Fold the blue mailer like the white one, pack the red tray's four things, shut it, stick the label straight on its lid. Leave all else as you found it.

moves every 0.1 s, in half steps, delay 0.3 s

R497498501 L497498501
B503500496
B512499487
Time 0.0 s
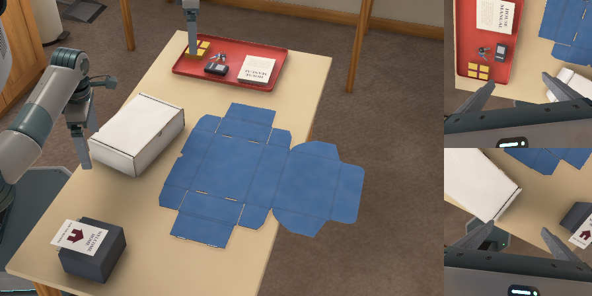C544 R414745502500600500504500400128e382693425 L477734612500600500504500400128e419678673

B523498474
B534497462
R504502500 B543497452
L500500500 B548496446
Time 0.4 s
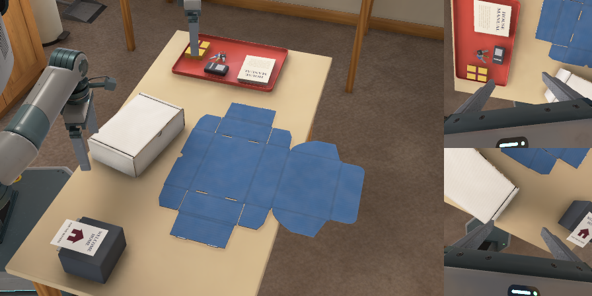C544 R414745500500600500502500400128e382693424 L480733607501600500502500400128e422678671

B550495443
B549495444
B546495448
B539496455
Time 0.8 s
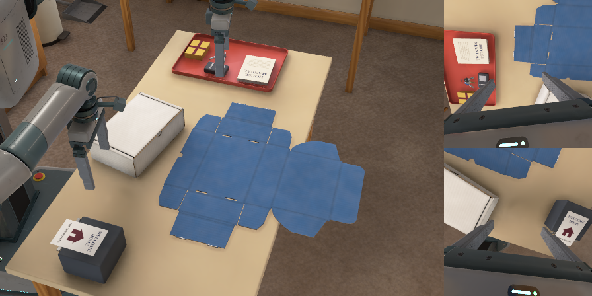C544 R422745483500600500487500401128e378693414 L503734580500600500487500401128e451678653

B530497465
B519499477
hold
hold
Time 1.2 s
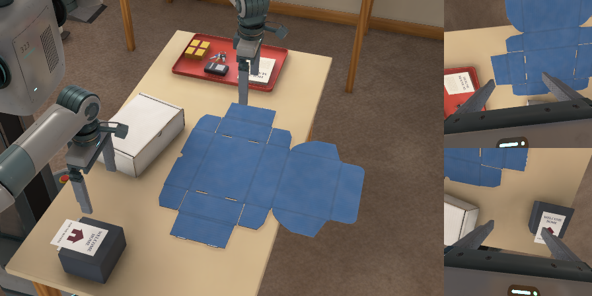C544 R425746465500600500472500404128e372693402 L520734548500600500472500404128e481678628

hold
hold
hold
hold
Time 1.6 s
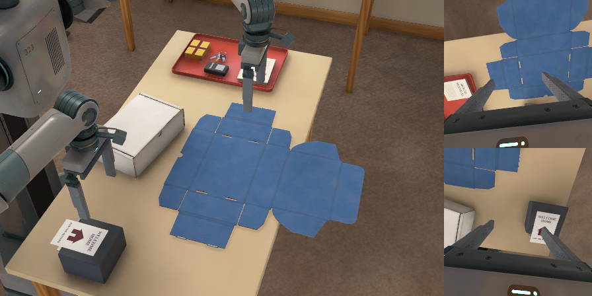C544 R425745462500600500470500405128e370693400 L522734544500600500470500405128e488677621

hold
hold
R494494537514504502500 L491510496492520494500
R492494565525508503460 L485524489482542487460
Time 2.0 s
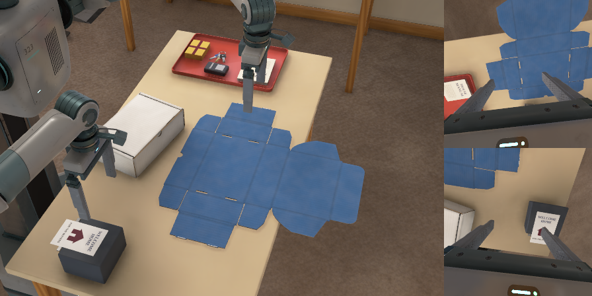C544 R425745462500600500470500405128e370693400 L522734543500600500470500405128e488678620

R492494565525510503460 L479536484475558482460
R493492554521508503460 L476538480472566479460
R489480587537516506480 L474536479472568479460
R483460638560524512500e503510503 L474538479472568479460
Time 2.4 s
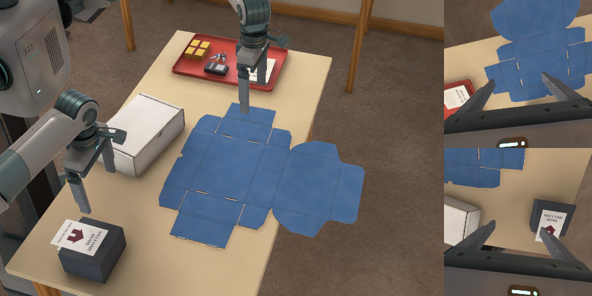C544 R425745467499600508468507406105e370693400 L521736542504600495458497409110e488679623

R482436674579534520500 L475536478472568480460
R484412684584540527500 L476538480470568480460e493554558
R491390674585546535500 L474538479470568480482
R499372662586548539500 L476538480470568480500
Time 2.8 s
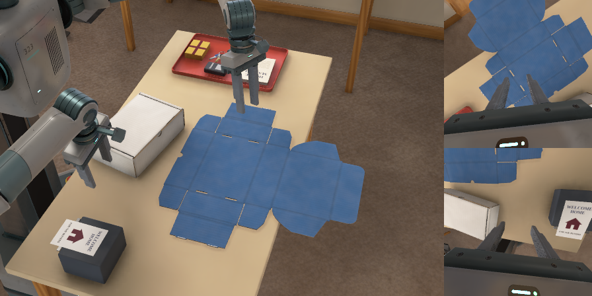C544 R423742482497595530458526413070e370695400 L518743538510597478428492432032e488687634

R510356643583550544500e503518499 L474538479471568478500
R522346625583550549500e505514502 L475538478471568478500
R537344603580550552500 L475538478472568479500
R549344582576550555500 L477536478472568480500
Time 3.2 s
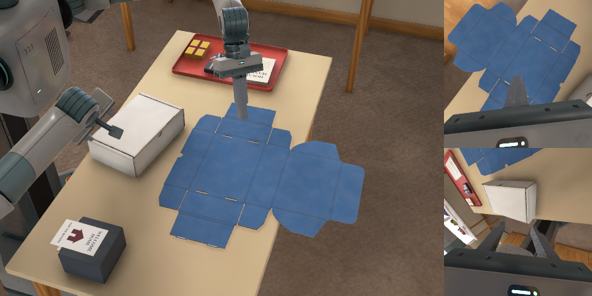C544 R421725509494572569433549444070e372697400 L514749535509591459407493465000e487696643

R565346560574550560500 L476538480472568480500
R579348543574550565500 L476536480472564480500
R593358523572550568500 L482526485479546484500
R603372505570548569500e514504504 L490514493487526490500
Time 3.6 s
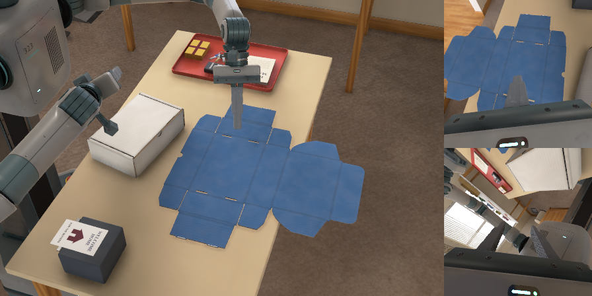C544 R427701526501536593410541485070e373699401 L510755531500583444400501502000e485706649

R612390490567546570500e515492505 L495504498
R620406478564546571500e514486502
R628428466563546575500
R632450457559546578500
